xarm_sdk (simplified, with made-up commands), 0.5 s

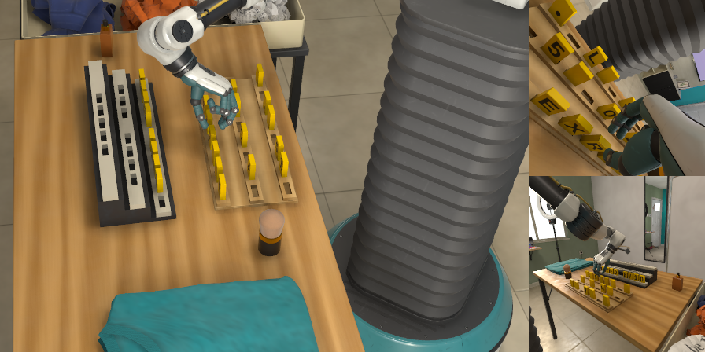R 345 -430 80, 28 23 -93, -63 78 0, 21, tips 15 29 125, 23 65 126, 6 65 126, -10 40 66, -21 39 59. Base. Camera 1541 267 1322, -64 -30 -71, -48 87 6
arm.set_servo_cartesian([345.2, -430.4, 79.5, -179.9, 21.1, -140.9])
arm.set_gripper_position(185)
arm.move_thumb(14.7, 29.0, 124.6)
arm.move_index(23.4, 64.9, 125.6)
arm.move_middle(5.9, 64.9, 125.6)
arm.move_ring(-9.8, 40.1, 65.8)
arm.move_little(-21.0, 39.4, 59.4)
base.move(0.0, 0.0, 0.0)

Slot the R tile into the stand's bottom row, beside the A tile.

arm.set_servo_cartesian([346.1, -431.5, 54.0, -179.5, 20.9, -140.9])
arm.set_gripper_position(0)
arm.move_thumb(14.8, 37.3, 124.7)
arm.move_index(23.5, 53.4, 125.7)
arm.move_middle(5.9, 53.3, 125.7)
arm.move_ring(-9.9, 40.0, 65.7)
arm.move_little(-20.7, 39.4, 59.4)
base.move(0.0, 0.1, 0.0)
